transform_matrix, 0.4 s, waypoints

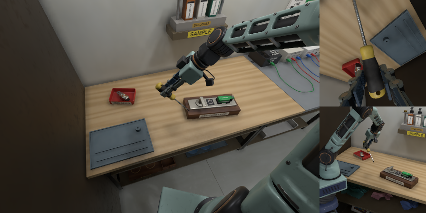R 461 221 267, 1 57 -82, -100 1 -1, 32. Base. Head 12 51. Camera -5 151 735, 61 13 -78, 21 -98 0
matrix: -0.004 -1.000 0.013 0.461 -0.821 0.010 0.571 0.221 -0.571 -0.008 -0.821 0.267; gripper: 0.032
base: 0.000 0.000 0.000
head: 0.210 0.891

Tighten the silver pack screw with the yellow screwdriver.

matrix: -0.150 -0.968 0.203 0.549 -0.593 0.252 0.765 0.085 -0.791 -0.005 -0.611 0.295; gripper: 0.000
head: 0.208 0.890
